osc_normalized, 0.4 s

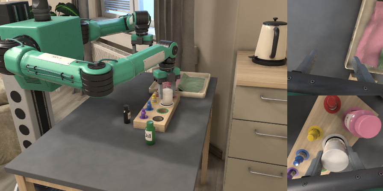R 619 31 877, 0 -1 -100, 72 69 0, 52. L 417 314 964, 0 0 -100, 100 0 0, 79. Base. Camera 863 -1016 1355, -29 87 -41, 95 31 -4

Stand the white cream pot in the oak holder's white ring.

[-0.008, 0.007, -0.003, 0.000, 0.000, 0.000, 0.17, 0.000, 0.000, 0.000, 0.000, 0.000, 0.000, -0.43, 0.000, 0.000, 0.000]
